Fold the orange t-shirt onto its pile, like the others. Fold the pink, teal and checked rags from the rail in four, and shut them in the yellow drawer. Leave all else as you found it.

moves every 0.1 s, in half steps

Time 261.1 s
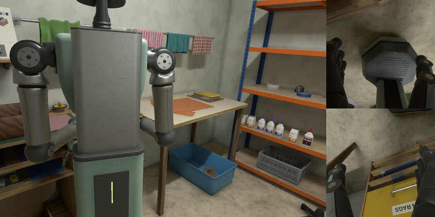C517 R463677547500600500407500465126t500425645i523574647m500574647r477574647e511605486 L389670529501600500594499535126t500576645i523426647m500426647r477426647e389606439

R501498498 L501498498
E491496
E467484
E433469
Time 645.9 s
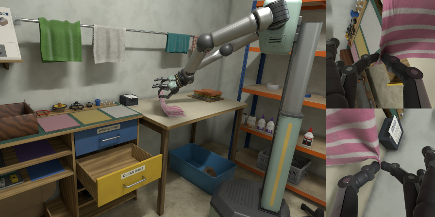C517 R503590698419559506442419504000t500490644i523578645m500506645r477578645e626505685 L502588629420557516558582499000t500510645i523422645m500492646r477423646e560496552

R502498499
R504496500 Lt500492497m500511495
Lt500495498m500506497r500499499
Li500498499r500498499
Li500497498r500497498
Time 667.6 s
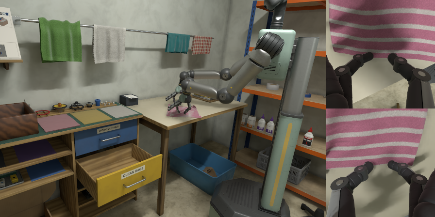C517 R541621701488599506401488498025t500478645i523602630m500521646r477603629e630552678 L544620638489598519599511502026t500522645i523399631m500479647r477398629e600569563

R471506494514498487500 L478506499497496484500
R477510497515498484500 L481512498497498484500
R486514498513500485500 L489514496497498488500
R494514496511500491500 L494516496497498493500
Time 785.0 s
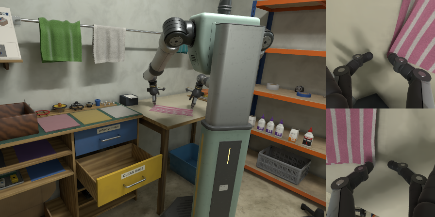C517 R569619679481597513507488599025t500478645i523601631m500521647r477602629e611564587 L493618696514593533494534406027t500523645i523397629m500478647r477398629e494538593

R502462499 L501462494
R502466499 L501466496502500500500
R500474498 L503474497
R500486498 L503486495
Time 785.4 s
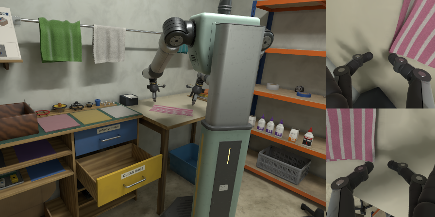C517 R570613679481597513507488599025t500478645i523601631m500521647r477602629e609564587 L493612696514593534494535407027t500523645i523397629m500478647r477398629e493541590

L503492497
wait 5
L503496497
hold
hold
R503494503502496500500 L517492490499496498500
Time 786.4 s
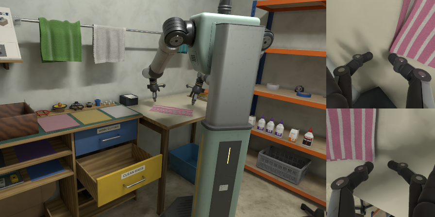C517 R570613679481597513507489599025t500478645i523601631m500521647r477602629e609564587 L493612696514593534494535407027t500523645i523397629m500478647r477398629e493541590

R507490506500490502500 L538488480495492495500
R508486508500486502500 L556486472493488494500
R510484511500482502500 L565484470491484494500
R512484511500480502500 L569482467491484494500
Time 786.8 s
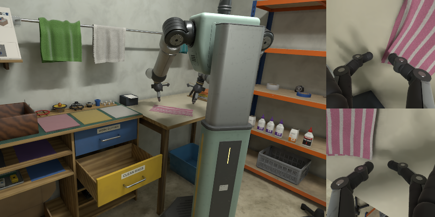C517 R571610681479597510497489599025t500478645i523601631m500521647r477602629e607562589 L503609691515594531504531405027t500523645i523397629m500478647r477398629e500548586

R511484513499482504500 L569482467491484494500
R509484512499482504500 L567484466492482492500
R507484512500482502500 L565484468492484492500
R507490506 L542490479e521504499
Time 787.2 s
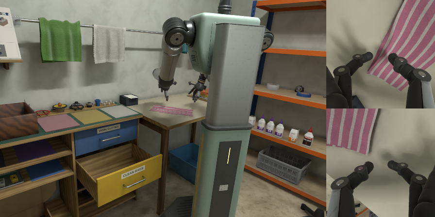C517 R573607684475597507483489598025t500478645i523601631m500521647r477602629e605559594 L518606684517595527517524405027t500523645i523397629m500478647r477398629e511554581

L514494493498498500500e487488513
R500498498500500500500 Le468480521
Le464478520
R500498498500498500500 L501498496499498498500e467478519
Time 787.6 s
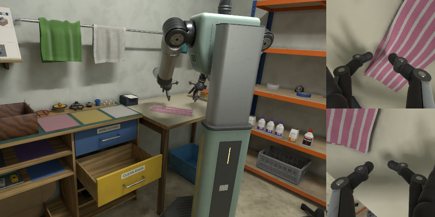C517 R573607685475597506482489598025t500478645i523601631m500521647r477602629e604559594 L520605683516595527518524405027t500523645i523397629m500478647r477398629e507552584

R503492503500492502500 L526492484495494495500e496490509
R508486508500486502500 L554486472493488494500
R509482512500482502500 L569484467491484494500
R512482511500482502500 L569482467491484494500
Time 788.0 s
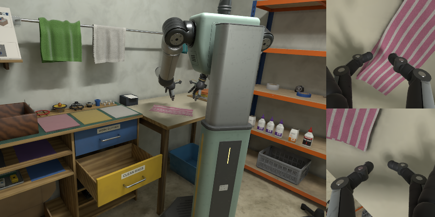C517 R574605687474596503474490596025t500478645i523601631m500521647r477602629e604557598 L529603679518595524527519405027t500523645i523397629m500478647r477398629e512553583

R510484511500482502500 L565482468492484492500
R506486510500484502500 L554486472491486494500
R503490505500490502500 L533490483495492497500e522496503
R502496500 Le493492513
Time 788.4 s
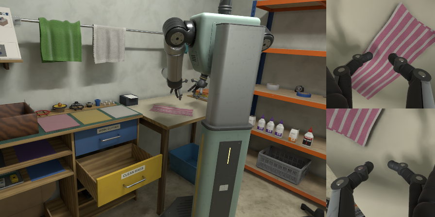C517 R576602689472596500463490592025t500478645i523601631m500521647r477602629e603553602 L540601673520596521537512408027t500523645i523397629m500478647r477398629e523554581

Rm500499500 L501498496e482490514
R500494500500498500500 L511496490499498498500e498492510
R504492501500494500500 L522492487497494497500e514496501
R504494501 L519492490
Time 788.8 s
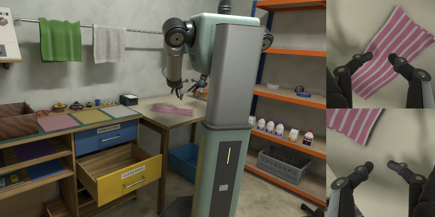C517 R576602689472596499462490592024t500478645i523601631m500520647r477602629e603553603 L541601672520596520538511408027t500523645i523397629m500478647r477398629e523553582

hold
hold
hold
hold
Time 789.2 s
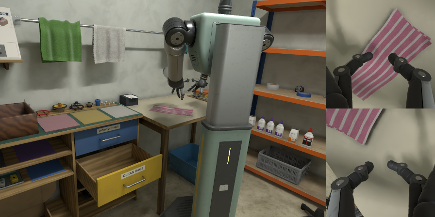C517 R576601690472596499461490591024t500478645i523601631m500520647r477602629e603552603 L543600672520596520539510409027t500523645i523397629m500478647r477398629e524553582

hold
hold
Le483492512
Le471486520
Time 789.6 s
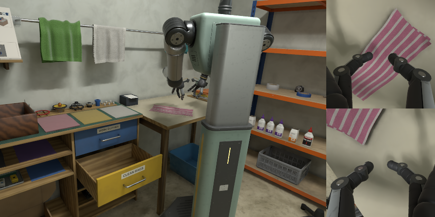C517 R577601690472596499461490591024t500478645i523601631m500520647r477602629e603553603 L544600672520596520539510409027t500523645i523397629m500478647r477398629e523553583

Le469486519
hold
hold
L501496496
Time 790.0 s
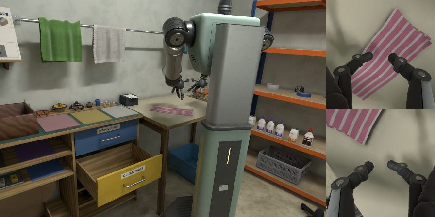C517 R576601690472596499461490591024t500478645i523601631m500520647r477602629e603553603 L543600672520596520539510409027t500523645i523397629m500478647r477398629e520551585

hold
hold
hold
B500496505
B499489514
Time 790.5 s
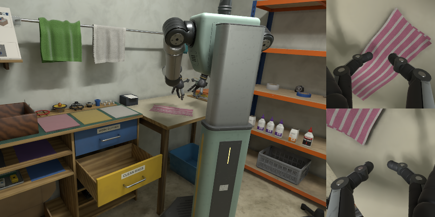C517 R576601690472596499460490591024t500478645i523601631m500520647r477602629e603553603 L543600672520596520540510409027t500523645i523397629m500478647r477398629e520551584

B499479526
B499471536
B499462546
B499456555
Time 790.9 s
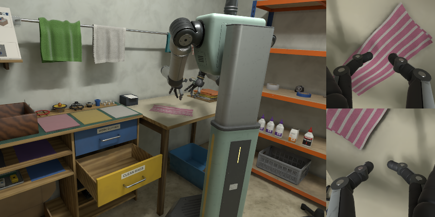C517 R570601691472596496451490587024t500478645i523601631m500520647r477602629e606553608 L539600670518596522549510413027t500523645i523397629m500478647r477398629e526551581

B500450563
B500446568
B500441573
B500439577
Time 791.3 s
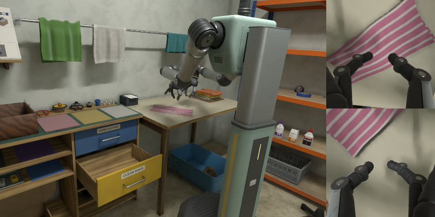C517 R559601692474596490435490575024t500478645i523601631m500520647r477602629e611553618 L533600665514596525565510425027t500523645i523397629m500478647r477398629e537551575

B500437580
B500438579
B501437579
B501440575
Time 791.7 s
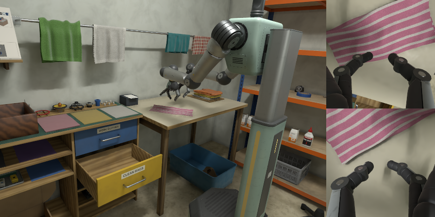C517 R547601691476596485420490559024t500478645i523601631m500520647r477602629e613553631 L527600659508596527580510441027t500523645i523397629m500478647r477398629e552551571

B500445569
B500449565
B499456556
B499462548
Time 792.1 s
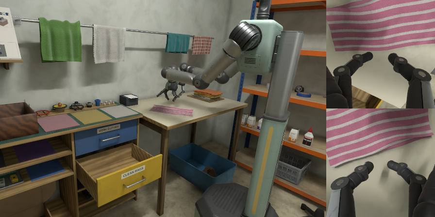C517 R535601687480596480409490540024t500478645i523601631m500520647r477602629e613553642 L523600652501596528591510460027t500523645i523397629m500478647r477398629e565551572

B499469539
B499477529
B499486518
B500494507
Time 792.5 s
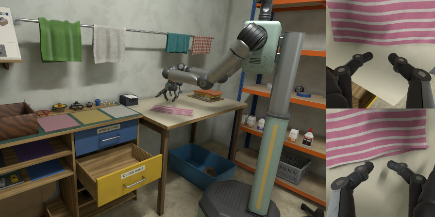C517 R530602685482596478406490531024t500478645i523601631m500520647r477602629e612553647 L521600648499596528594510468027t500523645i523397629m500478647r477398629e571551572

hold
hold
hold
hold
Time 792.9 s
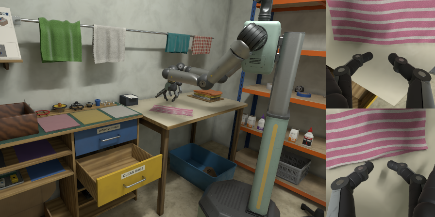C517 R530601684482596478406490531024t500478645i523601631m500520647r477602629e612553647 L521600648499596528594510469027t500523645i523397629m500478647r477398629e571551572

hold
R502502499 L502502499
R502516499e498516505 L501516497e495516498
R502532499e498534505 L503532496e496534500
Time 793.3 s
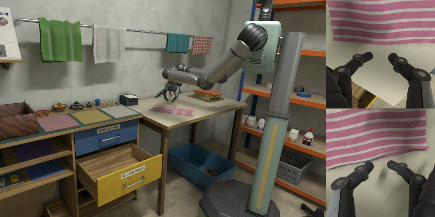C517 R530603685482596478406490531024t500478645i523601631m500520647r477602629e612554647 L521602648499596528594510469027t500523645i523397629m500478647r477398629e571553572

R502538499e497540504 L504538498e496540502
R501532497e497534506 L502532499e496534500
R501520497e497522506 L502518499e496522500
hold
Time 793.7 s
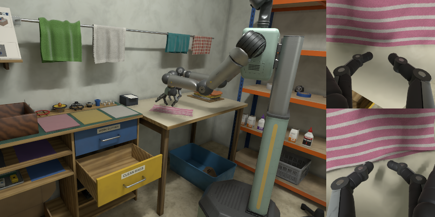C517 R530611685482596478406490531024t500478645i523601631m500520647r477602629e612562647 L521609648499596528594510469027t500523645i523397629m500478647r477398629e571561573

hold
L503498496
hold
hold
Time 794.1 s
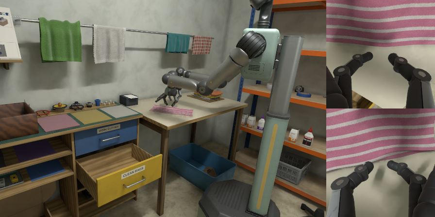C517 R530611685482596478406490531024t500478645i523601631m500520647r477602629e612562647 L521609648499596528594510469027t500523645i523397629m500478647r477398629e571561573

R498510496499496498500 L499500498500498500500
R494522494499492494500t500501500 L495502498499498498500
R491534491498490492500 L495506498499496498500e496498497
R491542491497490490500 L496508500501496497500e501502497
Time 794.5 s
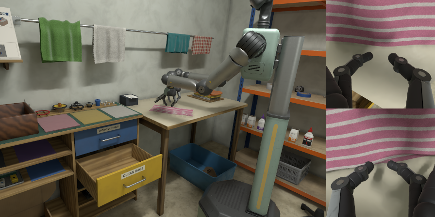C517 R528615684487596476404494527024t500478645i523601631m500520647r477602629e611560651 L520610648499596528595509470027t500523645i523397629m500478647r477398629e570561572

R495542491497492490500 L500508500500496496500e502502499
R499536494498494492500 L500506500e498498501
R500528496498498496500 L504504498499498498500
R501520497498500496500 L503502496499498498500
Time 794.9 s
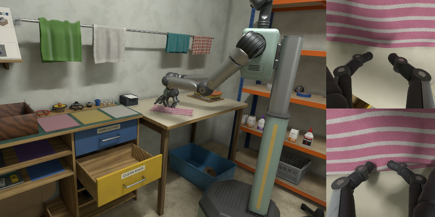C517 R528624683494596474403501523023t500479645i523601631m500520647r477602629e609556657 L520612648501596527596507472027t500523645i523397629m500478647r477398629e571561572

R503510496
L501498497
hold
hold
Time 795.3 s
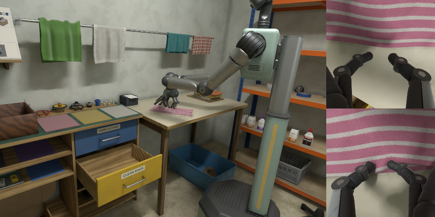C517 R528626683496596474403502523023t500479645i523601631m500520647r477602629e608555658 L520613648502596527596506473027t500523645i523397629m500478647r477398629e571561572

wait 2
R501496497
R502496495 L501498497
hold
L501498497
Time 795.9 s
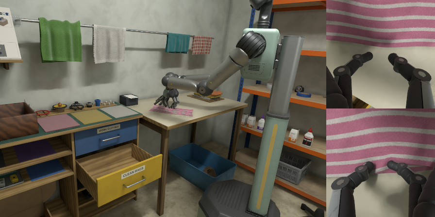C517 R528626682496596474403502523023t500479645i523601631m500520647r477602629e609556658 L519613648502596527596506473027t500523645i523397629m500478647r477398629e571561572

R502498499
hold
hold
R504500498
R503500496
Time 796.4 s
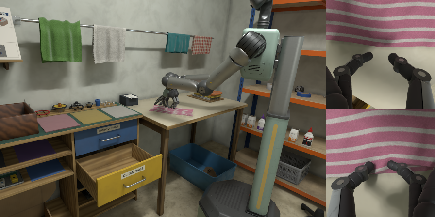C517 R528626682496596474403502523023t500479645i523601631m500520647r477602629e608555658 L519613648502596527596506473027t500523645i523397629m500478647r477398629e571561572

R503502496
R501502497
R501502497
R503502496
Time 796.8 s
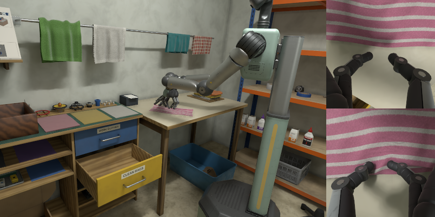C517 R527627682496596474403502523023t500479645i523601631m500519647r477602629e608555658 L519613648502596527596506473027t500523645i523397629m500478647r477398629e571561572

R503502496
R503502496
R503504496
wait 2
R503502496t500502500i500502498m500499501
Rt500505498i500501499m500494498r500499501
Rt500510497i500498501m500487496r500495504
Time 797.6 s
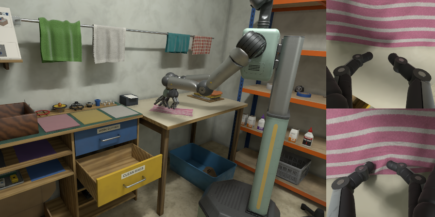C517 R527627682495596474403502523022t500479645i523601631m500518646r477602629e608555658 L519613648502596527596506473027t500523645i523397629m500478647r477398629e571561572

Rt500513495i500495504m500482493r500494505
Rt500512496i500494505r500494505
Ri500495504m500491497r500494505
R504498498t500502501i500496503m500501502r500493505
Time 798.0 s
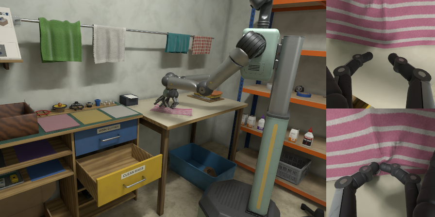C517 R527628682496596474403502523000t500488642i523593637m500505642r477595635e608555658 L519613648502596527596506473027t500523645i523397629m500478647r477398629e571561572

R503500496t500498502i500498501m500505503r500493505
R503502496t500499501i500501499
R501504497t500500501i500504497m500502501
Rt500500501i500508494m500501501r500499501
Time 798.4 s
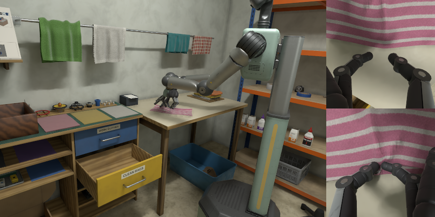C517 R527627682495596474403502523002t500489643i523589640m500509644r477590639e608555658 L519613648501596527596506473027t500523645i523397629m500478647r477398629e571561572

Rt500499501i500507495m500502501r500503498
R504502498t500498502i500512490m500503502r500513490
Rt500501500i500509492m500498500r500511491
Rt500505498i500504497m500491496r500503497
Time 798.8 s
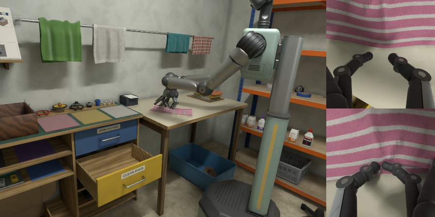C517 R527627682496596474403502523003t500488644i523598633m500509645r477599632e608555658 L519613648502596527596506473027t500523645i523397629m500478647r477398629e571561572

Rt500509497i500498502m500486494r500495504
Rt500509496i500495504m500487494r500494505
Rt500509496i500493505r500494505
Rt500509496i500494504m500488494r500493505
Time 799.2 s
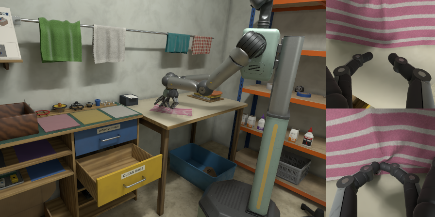C517 R528627682496596474403502523000t500490643i523594637m500505644r477594636e608555658 L519613648501596527596506473027t500523645i523397629m500478647r477398629e571561572

Ri500496503r500493504
Ri500495503r500495503
Ri500495503r500494503
Ri500497502r500493504
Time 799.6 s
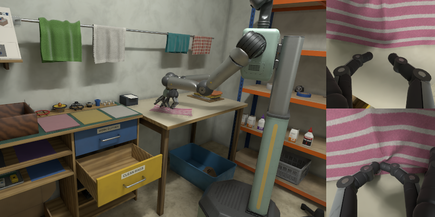C517 R527627682495596474403501523000t500490643i523586641m500505644r477589640e608555658 L519613648502596527596506473027t500523645i523397629m500478647r477398629e571561572

Ri500497502
Rr500493504
Ri500499500
Rr500493504
Ri500500499
Ri500497501
